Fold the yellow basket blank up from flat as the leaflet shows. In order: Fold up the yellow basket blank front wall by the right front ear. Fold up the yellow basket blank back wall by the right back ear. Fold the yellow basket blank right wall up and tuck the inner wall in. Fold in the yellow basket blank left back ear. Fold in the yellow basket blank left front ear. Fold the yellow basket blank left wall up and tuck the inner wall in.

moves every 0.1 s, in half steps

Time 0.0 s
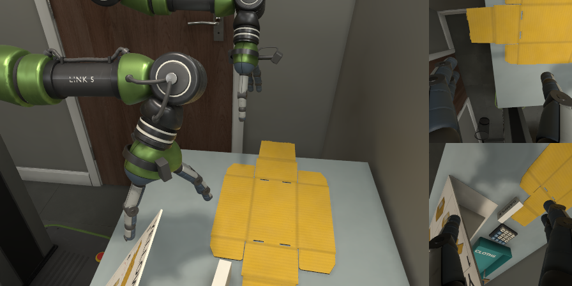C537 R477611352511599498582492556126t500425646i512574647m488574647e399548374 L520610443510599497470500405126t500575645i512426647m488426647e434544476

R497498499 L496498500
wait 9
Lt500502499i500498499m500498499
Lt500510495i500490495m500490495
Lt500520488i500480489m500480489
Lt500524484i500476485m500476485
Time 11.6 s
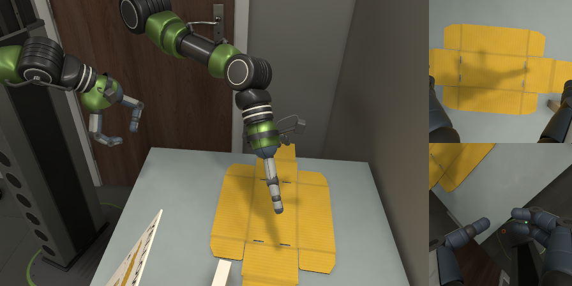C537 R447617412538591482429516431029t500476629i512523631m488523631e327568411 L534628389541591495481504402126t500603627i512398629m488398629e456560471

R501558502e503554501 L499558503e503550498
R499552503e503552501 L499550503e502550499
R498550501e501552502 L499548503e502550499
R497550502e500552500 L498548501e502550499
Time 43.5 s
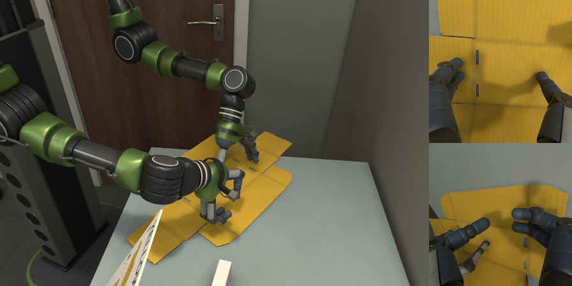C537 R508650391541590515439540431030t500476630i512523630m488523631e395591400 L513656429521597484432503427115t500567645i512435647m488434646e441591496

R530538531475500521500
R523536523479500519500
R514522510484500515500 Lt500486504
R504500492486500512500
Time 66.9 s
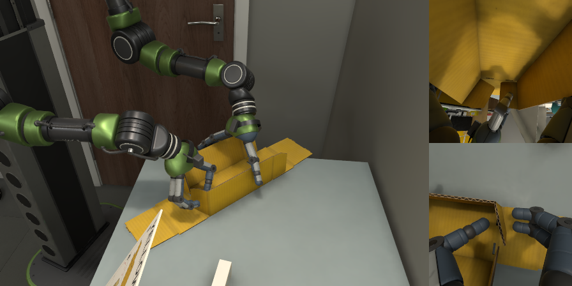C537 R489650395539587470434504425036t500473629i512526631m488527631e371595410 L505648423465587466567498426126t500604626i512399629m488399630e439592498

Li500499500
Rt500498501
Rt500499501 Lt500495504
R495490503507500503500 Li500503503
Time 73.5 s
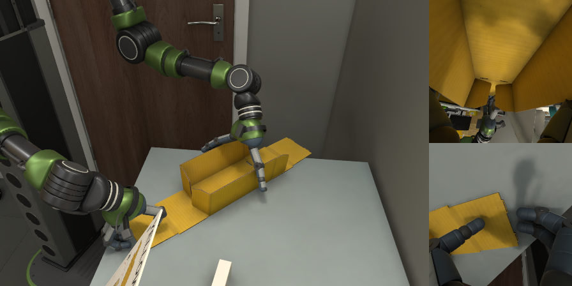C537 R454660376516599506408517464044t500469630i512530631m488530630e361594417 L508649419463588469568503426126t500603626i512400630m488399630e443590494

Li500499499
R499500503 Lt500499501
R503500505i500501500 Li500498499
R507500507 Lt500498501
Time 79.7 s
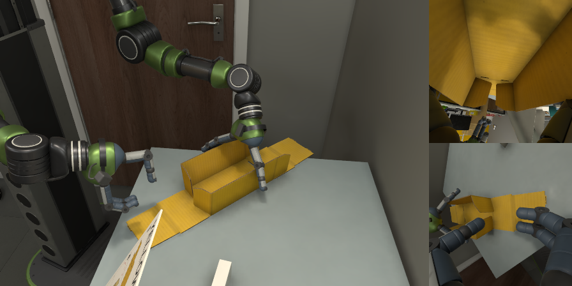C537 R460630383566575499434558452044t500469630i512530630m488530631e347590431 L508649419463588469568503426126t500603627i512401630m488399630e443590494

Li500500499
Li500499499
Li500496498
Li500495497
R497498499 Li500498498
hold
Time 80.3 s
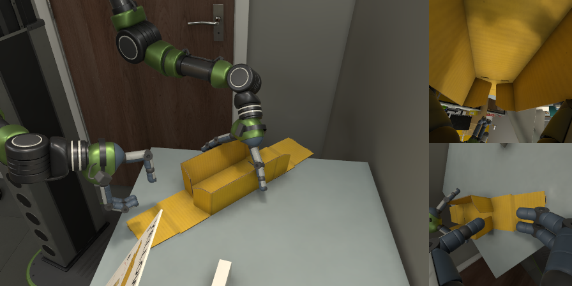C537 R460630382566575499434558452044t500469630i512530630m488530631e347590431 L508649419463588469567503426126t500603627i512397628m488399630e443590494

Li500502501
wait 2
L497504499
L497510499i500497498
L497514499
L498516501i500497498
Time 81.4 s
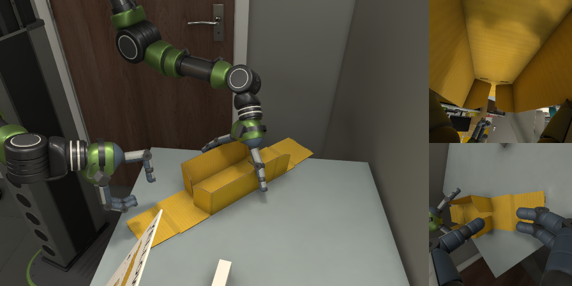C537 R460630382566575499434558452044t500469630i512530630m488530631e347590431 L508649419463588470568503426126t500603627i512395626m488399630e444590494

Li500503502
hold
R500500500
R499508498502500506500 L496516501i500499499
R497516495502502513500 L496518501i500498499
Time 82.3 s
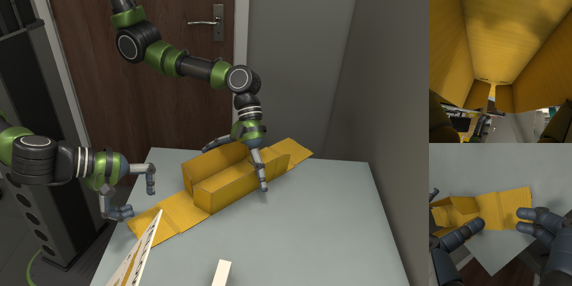C537 R458637381553585501424548456044t500469630i512530630m488530631e350591428 L508650419464588470568503426126t500603627i512395626m488399630e444590494

R491560482510508544500 L494518502i500502502
R488560482509508547500 Li500504503
R488562482510508544500 Li500505504
R491562482508508541500 Li500504503
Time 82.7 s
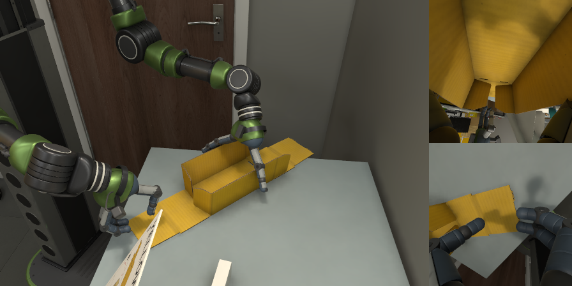C537 R455649377526596505411526462044t500469630i512530630m488530631e356593421 L508650419464588470568503426126t500603627i512398629m488399630e444590494

R495562489506506527500
R497556495504502517500 Li500501501
R497540499
R500520500499500503500
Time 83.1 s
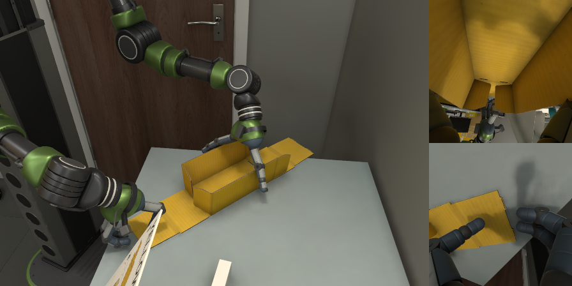C537 R454658376517598507408518464044t500469630i512530630m488530631e361594418 L508650419464588470568503426126t500603627i512398629m488399630e444590494

Li500501500
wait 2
Li500497498
hold
Li500496497
hold
R502500499 Li500498499
hold
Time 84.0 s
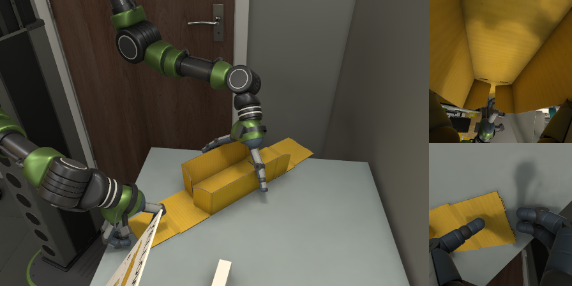C537 R454658376517598506408518464044t500469630i512530630m488530631e361594418 L508650419464588470568503426126t500603627i512397628m488399630e444590494

hold
Li500503503
Li500505505
Li500506505
R501502502 Li500507506
R501504502 Li500507506
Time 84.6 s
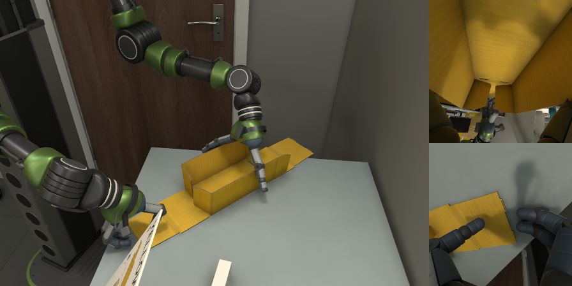C537 R454658376517598506408518464044t500469630i512530630m488530631e361594417 L508650419464588470568503426126t500603627i512397628m488399630e444590494

R502508503
R502510503 Li500504503
R502510503
R502510503
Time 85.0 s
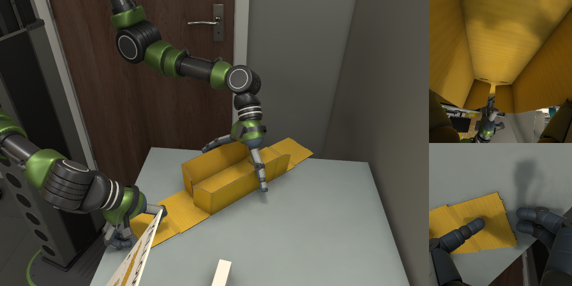C537 R455660376517598506408518464043t500469630i512530630m488530630e361594417 L508650419464588470568503426126t500603627i512400630m488399630e444590494

R501508502
R500500500 Li500501501
Ri500501501
Rm500501501 Li500499500
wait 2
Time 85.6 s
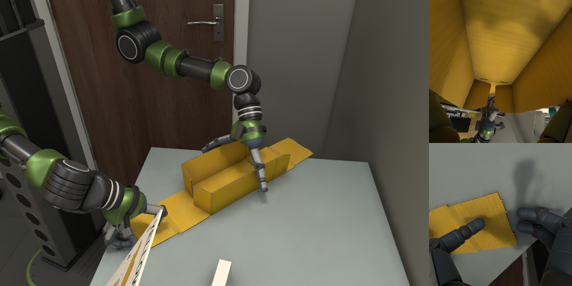C537 R455660376516598506408517464044t500469630i512530631m488530630e361594417 L508650419464588470568503426126t500603627i512396627m488399630e444590494

Li500503502
R501500502
R505500504m500501501
R508500509 Li500501501
R511502509
R513502508m500501500 Li500499500
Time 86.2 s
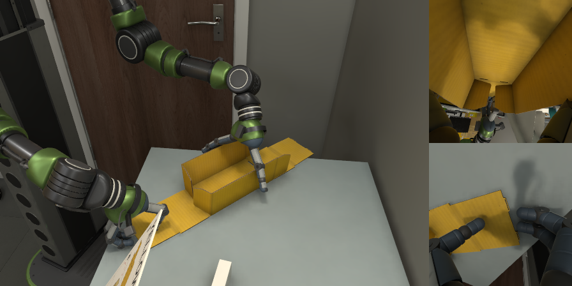C537 R456660377516598506408517464044t500469630i512530631m488530631e361594417 L508650419464588470568503426126t500603627i512399629m488399630e444590494

R513502508
R513502508 Li500501501
R513502508
R510502508
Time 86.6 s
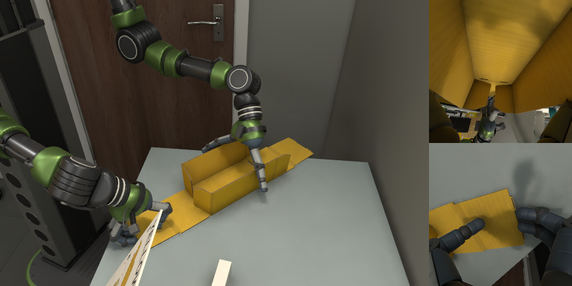C537 R458660378516599506408517464045t500469630i512530631m488533631e362594416 L508650419464588470568503426126t500603627i512397628m488399630e444590494

R500500500500500500500m500497501 Li500503502
R497502499
Rm500495500 Lt500501500
Rm500496500
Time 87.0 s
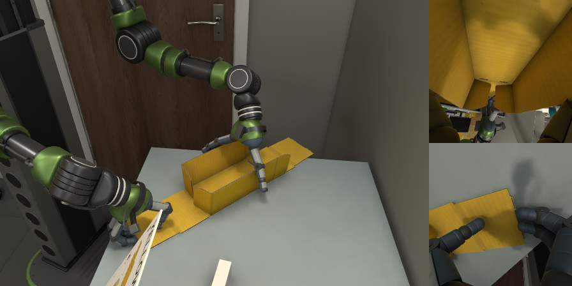C537 R457660378516599506408517464045t500469630i512530631m488532631e362594416 L508650419464588470568503426126t500605625i512400630m488399630e444590494

Rm500496500 Lt500499501i500499500
Lt500496504i500498499
Rm500496500 L495520503t500495504
R504494502502500496500m500495500 Lt500495504
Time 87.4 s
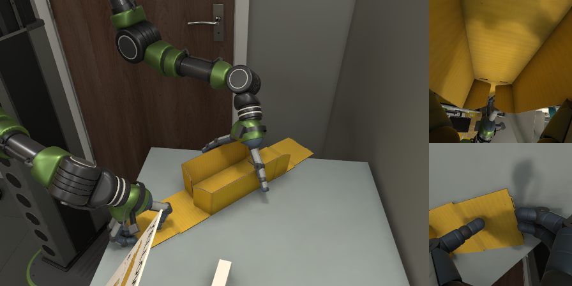C537 R457660378516599506408517464045t500469630i512530631m488531631e362594416 L508650419464588470568502426126t500604626i512396627m488399630e444590494

R506484506502500492500 Lt500495504
R506472506503500486500m500495499 Li500502502
R507462507502498482500m500494498 Li500503502
R507456510502496474500m500492498
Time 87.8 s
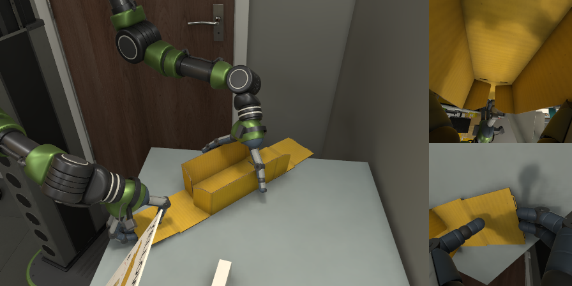C537 R458655379523597507410524463046t500469630i512530631m488534632e360594418 L508650419464588470568503426126t500600629i512398629m488399630e444590494

R508450512501492468500m500491497 Lt500501499i500503502
R510446515502490463500m500490497 Lt500502499
R514444517501490458500m500489497 Lt500502498i500499500
R517446518503492457500m500489497 Lt500502499
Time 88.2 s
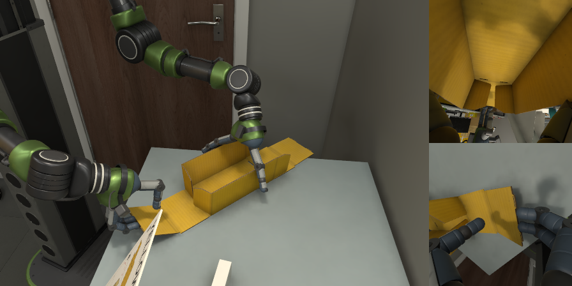C537 R459646381543590510420543458045t500469630i512530631m488531630e356593422 L508650419464588470568503426126t500603627i512398628m488399630e444590494

R518452519502492460500 Li500499500
R518466517502494467500
R515480516501494476500m500502501 L494520502
R517504522499494484500m500506502 Lt500496504i500505504
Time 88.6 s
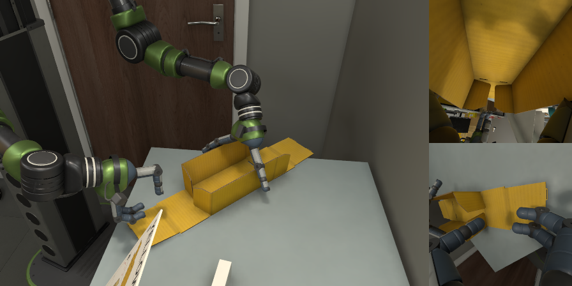C537 R462640384558581512431557456041t500469630i512530631m488524629e354592425 L508650419465588470568502427126t500607624i512394626m488399630e444590494

R523526531496494491500 Lt500495504
R533534538496496493500m500504501 Lt500494504i500505504
R543526539 Lt500495504
R546496537497500499500 Li500502502
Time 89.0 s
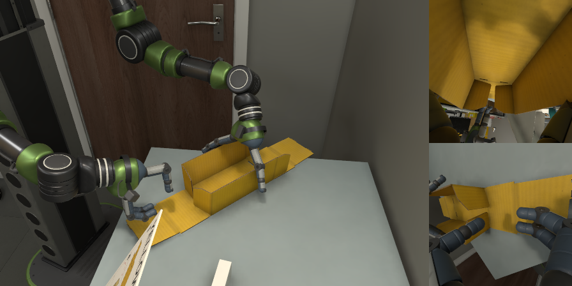C537 R468645390561579512434558453044t500469630i512530631m488529630e353592423 L508650419464588470568503426126t500600629i512399629m488399630e444590494

R545466532 Lt500501499
R545444532497500502500 Lt500501499
R546436534498500504500 Li500502502
R551436538496498505500 Lt500502498
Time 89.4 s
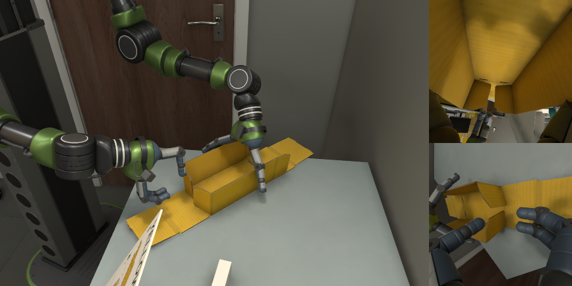C537 R476636396559580510433556452044t500469630i512530631m488529630e353593419 L508650419464588470568503426126t500600629i512397628m488399630e444590494

R557440539496500505500 Lt500503497
R562450543496500505500
R565462548496500505500 Lt500504496
R569478550496500508500 Lt500505496i500503503
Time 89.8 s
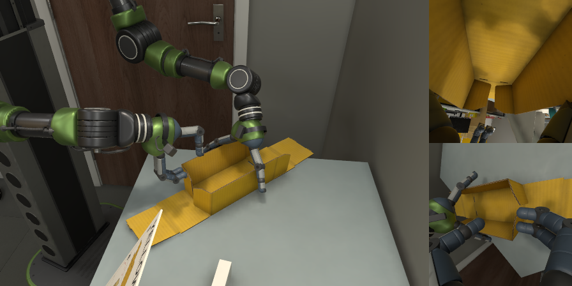C537 R486628403556582508431552450044t500469630i512530631m488529630e359594414 L508650419464588470568503426126t500599629i512397628m488399630e444590494

R572494551492500510500 Lt500506495
R568514549488500515500 Lt500506495i500504503
R563530545486500519500 Lt500504496
R546540534485500522500
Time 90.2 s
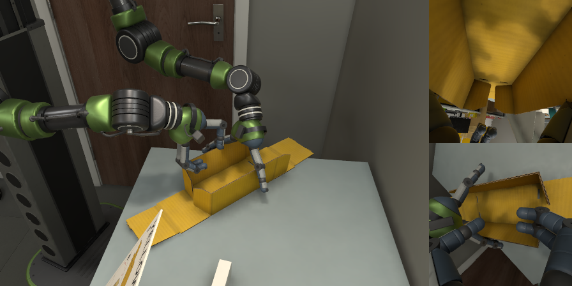C537 R497630411549587503426542447044t500469630i512530631m488529630e370595410 L508650419464589470568503426126t500603626i512399630m488399630e444590494

R530540523486500519500
R506524506
R486500490498500501500
R462474472506500491500 Lt500504496i500500501
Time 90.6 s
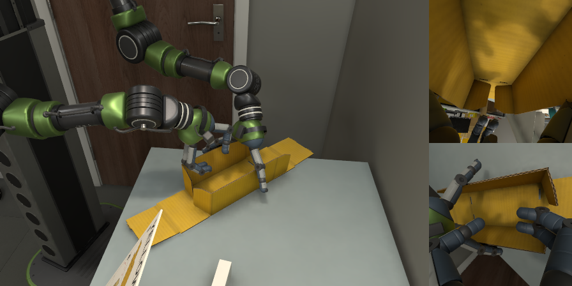C537 R498634412543590499424536446044t500469630i512530631m488529630e376595410 L508650419464589470568503426126t500602627i512400630m488399630e444590494

R442456459513498484500 Li500500501
R421456442517498479500 Li500500501
R404466431519498478500 Lt500504496i500503503
R393480422517500479500 Li500505504
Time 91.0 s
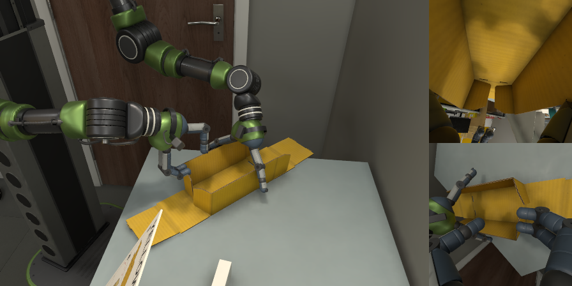C537 R485627402553584508430549449044t500469630i512530631m488529630e362595412 L508650419464589470568503426126t500603627i512394626m488399630e444590494

R391488418517500482500 Lt500504496i500507506
R396498418514498488500 Li500506505
R401510419
R418526427504496499500 Li500504503
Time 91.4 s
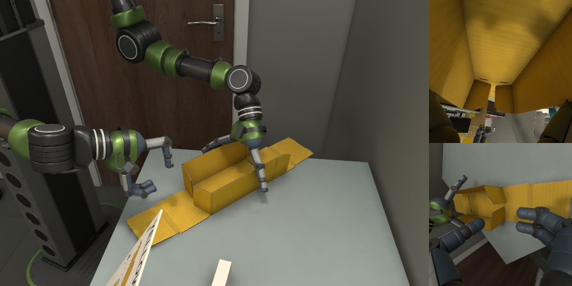C537 R467626388559579515434558452044t500469630i512530631m488529630e353593422 L508650419464588470568503426126t500603626i512398629m488399630e444590494

R437542441
R462564460502498503500
R483580478 Li500501501
R495582489
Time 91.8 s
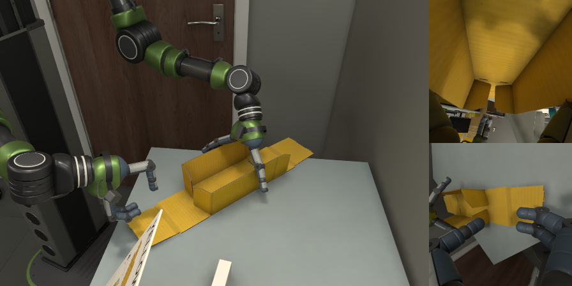C537 R460637381559579516434558452044t500469630i512530631m488529630e356593425 L508650419464588470568503426126t500603626i512400630m488399630e444590494

R501570494 Lt500503497
R503546498 Li500500501
Li500500501
Li500501501
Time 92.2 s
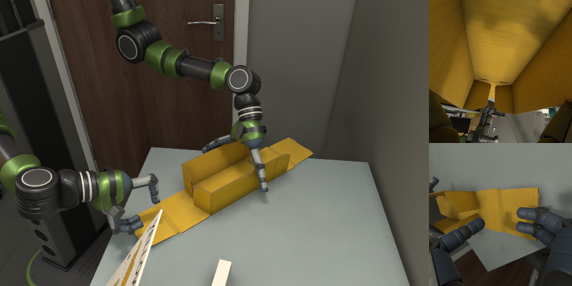C537 R460645381558580516434558452044t500469630i512530631m488529630e357593424 L508650419464588470568503426126t500604626i512395627m488399630e444590494

hold
R500500500 Lt500502498i500505504
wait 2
R499502498499502506500
R496506498499504513500
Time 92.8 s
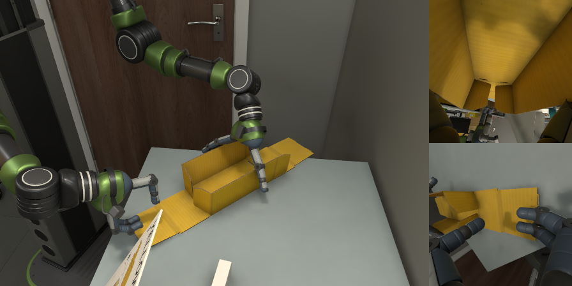C537 R460645381557581516433557453044t500469630i512530631m488529630e357593424 L508650419464588470568503426126t500604626i512399629m488399630e444590494

R494510494499508520500 Lt500501499
R491514494499510527500 Li500501501
R489518491498512533500
R488520489496512538500
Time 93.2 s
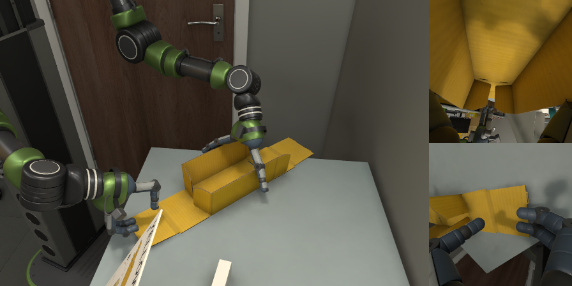C537 R458648379544589512422545456044t500469630i512530631m488529630e357593423 L508650419464588470568503426126t500604626i512398629m488399630e444590494

R487522487496514541500 Lt500500499i500501501
R490522488496514541500 Lt500500499
R490528488496514538500 Lt500501499i500500501
R492534491497512531500
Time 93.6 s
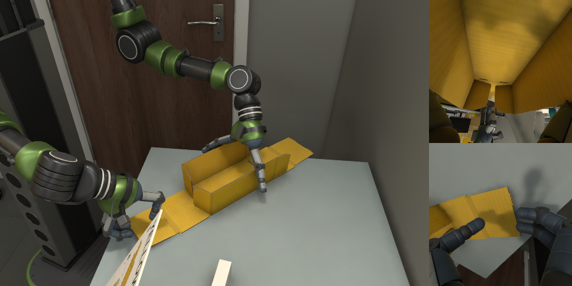C537 R456652377523597507411524462044t500469630i512530631m488529630e359594419 L508650419464588470568503426126t500601628i512395626m488399630e444590494

R494542494497508521500
R496538498 Lt500503497i500506505
R497526499 Li500508507
R500512500 Li500508507
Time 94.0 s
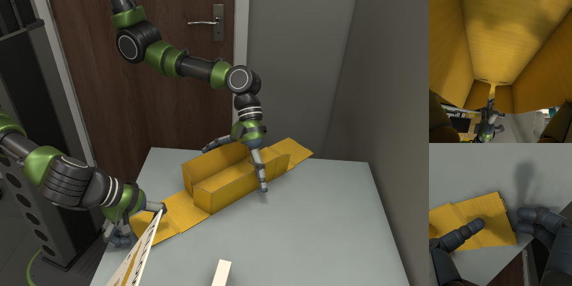C537 R455658376517598506408518465044t500469630i512530631m488529630e361594417 L508650419464588470568503426126t500602627i512397628m488399630e444590494

hold
Li500505504
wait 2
R500504500 Lt500504497
R500506500
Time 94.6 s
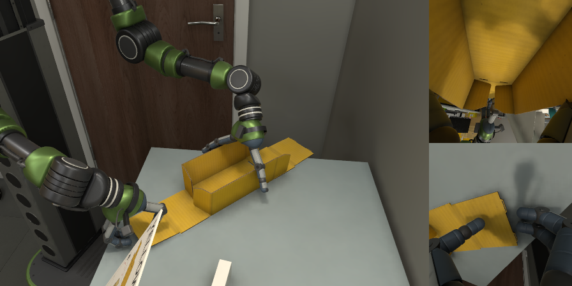C537 R455658376517598506408518464044t500469630i512530631m488529630e361594417 L508650419464588470568503426126t500606624i512399630m488399630e444590494

R500510500 Li500502502
R501510502 Lt500498502
R501512502 Lt500496504
R501510502 Lt500495505i500502502
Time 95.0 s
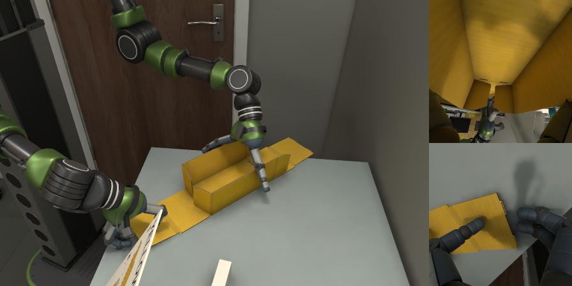C537 R455660376517598506408518464044t500469630i512530630m488529630e361594417 L508650419464588470568503426126t500607624i512398629m488399630e444590494

R500500500 Lt500495504
Lt500495504i500502502
Rm500501501
hold
hold
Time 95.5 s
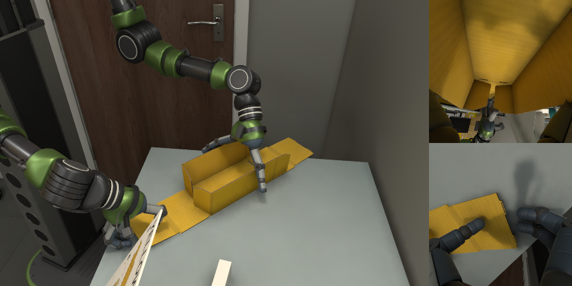C537 R455660376517598506408518464044t500469630i512530631m488530631e361594417 L508650419464588470568503426126t500600629i512397628m488399630e444590494

Lt500502499
Lt500502498
R504500502
R507500507 Lt500500499
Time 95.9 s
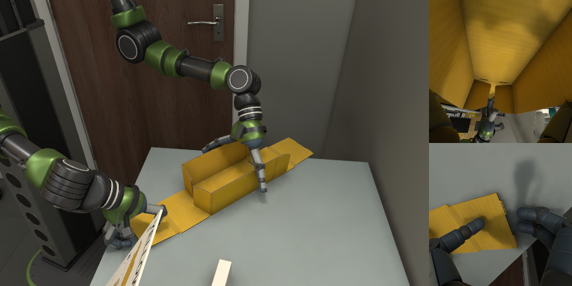C537 R455660377517598506408518464044t500469630i512530631m488530631e361594417 L508650419464588470568503426126t500600629i512397628m488399630e444590494

R510502508 Lt500502498
R513502508 Lt500504497
R513502508 Lt500505496
R513502508 Lt500504497
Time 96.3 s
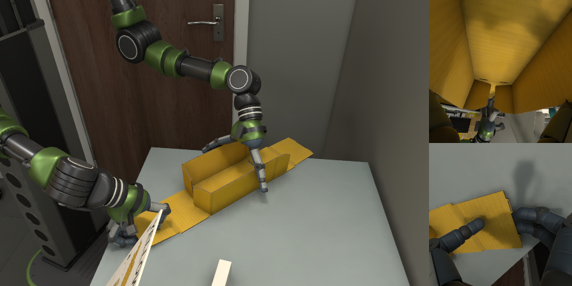C537 R457660378516598506408517464044t500469630i512530631m488530631e361594417 L508650419464588470568503426126t500603626i512397628m488399630e444590494

R511502509i500499500 Lt500502498
R513502508
R500500500500500500500
Rm500497500
